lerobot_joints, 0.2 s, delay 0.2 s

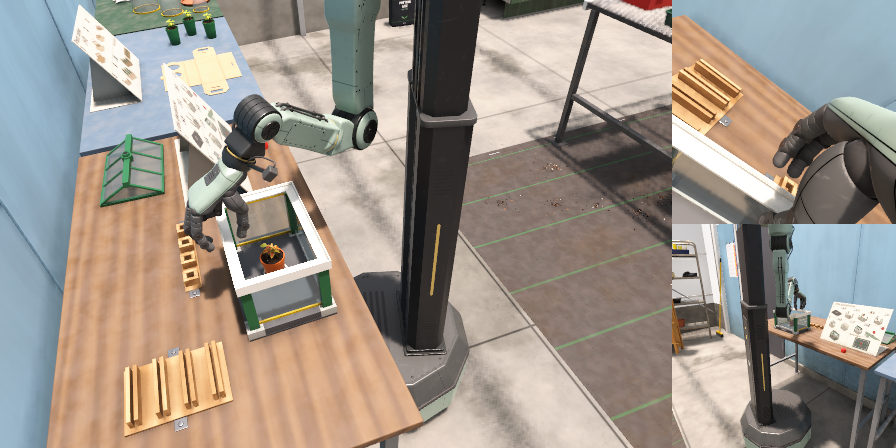R joints -53 -4 131 -19 -95 28, 365 305 179, -3 1 -100, 94 33 -2, 49, tips 20 22 149, 31 90 150, 8 90 150, -13 48 80. Torso joints 755. Base. Camera 99 1037 857, 3 -74 -67, -100 1 -6
{"j1.pos": -53.4, "j2.pos": -4.4, "j3.pos": 130.5, "j4.pos": -18.5, "j5.pos": -94.7, "j6.pos": 27.8, "grip.pos": 42, "thumb_x.pos": 19.6, "thumb_y.pos": 22.2, "thumb_z.pos": 148.5, "index_x.pos": 30.9, "index_y.pos": 89.8, "index_z.pos": 150.2, "middle_x.pos": 8.3, "middle_y.pos": 90.1, "middle_z.pos": 150.1, "ring_x.pos": -13.2, "ring_y.pos": 48.5, "ring_z.pos": 79.6, "t1.pos": 754.9, "forward.pos": 0.0, "left.pos": 0.0, "turn_left.pos": 0.0}

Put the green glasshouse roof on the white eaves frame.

{"j1.pos": -42.0, "j2.pos": 2.1, "j3.pos": 131.8, "j4.pos": -13.2, "j5.pos": -101.1, "j6.pos": 17.0, "grip.pos": 44, "thumb_x.pos": 19.7, "thumb_y.pos": 21.1, "thumb_z.pos": 148.5, "index_x.pos": 30.9, "index_y.pos": 90.6, "index_z.pos": 150.1, "middle_x.pos": 8.3, "middle_y.pos": 90.9, "middle_z.pos": 150.0, "ring_x.pos": -13.2, "ring_y.pos": 48.5, "ring_z.pos": 79.8, "t1.pos": 754.9, "forward.pos": -0.1, "left.pos": 0.0, "turn_left.pos": 0.0}
